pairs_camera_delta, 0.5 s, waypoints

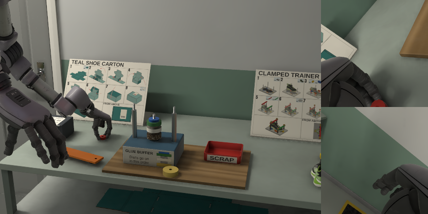R -248 91 876, 0 94 33, 97 8 -24, 96, tips 15 -12 123, 26 105 124, 5 106 125, -16 106 122, -40 102 103. L -249 125 1915, 1 95 32, -76 21 -61, 21, tips 15 -26 124, 22 -63 126, 5 -61 125, -12 -43 56, -28 -40 51. Base. Camera 763, 0 -94 -33

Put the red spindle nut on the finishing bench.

R: position x=+0 y=+0 z=+0 | L: position x=+0 y=+0 z=+0 rotation rx=+0.0 ry=-0.1 rz=+0.0 grip=+4 thumb thumb_x=+0 thumb_y=+3 thumb_z=+0 index index_x=+0 index_y=-2 index_z=+0 middle middle_x=+0 middle_y=-1 middle_z=+0 ring ring_x=+0 ring_y=+0 ring_z=+0 little little_x=+0 little_y=+1 little_z=+1 | base forward=+0 left=+0 turn_left=+0.0
